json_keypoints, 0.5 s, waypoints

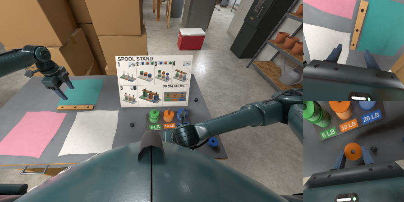R 318 -102 862, 34 1 -94, 0 -100 -1, 45. L 525 435 955, -1 -1 -100, 100 1 -1, 67. Base. Head 0 50. Camera 106 0 1389, 64 0 -77, 0 -100 0
{"right": {"points": [276.5, -102.9, 974.5, 317.5, -69.4, 861.9, 317.8, -134.9, 861.6]}, "left": {"points": [526.4, 435.9, 1074.7, 568.9, 435.6, 954.4, 481.7, 434.6, 955.2]}, "base": [0.0, 0.0, 0.000], "head": [0.000, 0.879]}

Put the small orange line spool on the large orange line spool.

{"right": {"points": [318.7, -97.6, 1035.0, 360.6, -66.5, 922.8, 360.9, -127.1, 922.5]}, "left": {"points": [526.4, 435.8, 1075.0, 568.9, 435.5, 954.6, 481.7, 434.5, 955.4]}, "head": [0.000, 0.876]}
